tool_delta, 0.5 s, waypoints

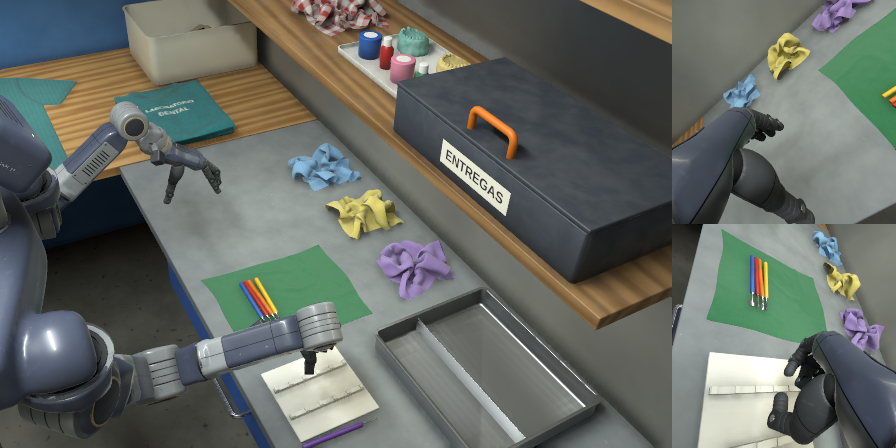R -9 1059 924, 0 100 -2, 0 2 100, 11, tips 17 29 106, 17 65 108, 6 44 74, -10 40 66, -22 39 60. L -293 973 1343, 0 100 0, -90 0 -44, 96, tips 15 12 123, 21 -106 124, 4 -106 125, -13 -107 122, -28 -104 102. Base. Camera 1126, 2 62 79, 100 -4 0

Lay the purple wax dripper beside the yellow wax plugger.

R459414508498500461501t500500500i500500500m500500500r500500500l501500499 L500500500500500500500
